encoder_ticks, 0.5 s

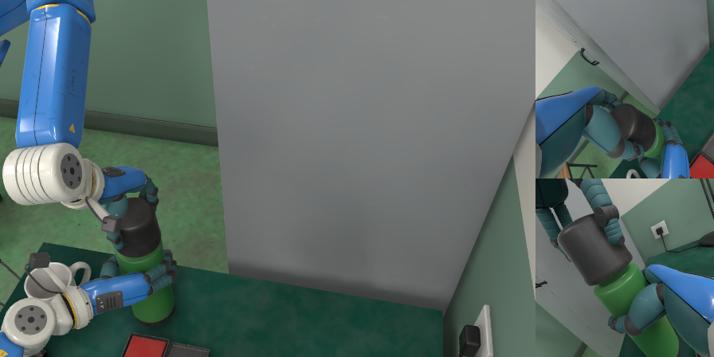R joints 17 63 -50 137 -13 -29 145, 444 -43 136, 17 94 -31, 98 -18 -1, 50, tips 16 17 123, 22 82 124, 5 83 125. L joints 126 19 -99 95 111 -98 157, 445 -64 244, 1 0 -100, -40 -92 0, 65, tips 14 -7 124, 21 -87 125, 3 -86 125. Torso joints 542. Camera 659 -627 909, -1 71 -71, 100 2 0
2236,2766,1475,3603,1906,1722,3695,50,16,17,123,22,82,124,5,83,125,3483,2265,925,3133,3308,938,3834,65,14,-7,124,21,-87,125,3,-86,125,542

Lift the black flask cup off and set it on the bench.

2231,2765,1477,3603,1898,1720,3693,35,19,66,104,21,53,119,5,60,118,3504,2252,899,3105,3358,944,3844,50,20,-48,116,21,-60,122,4,-73,123,543
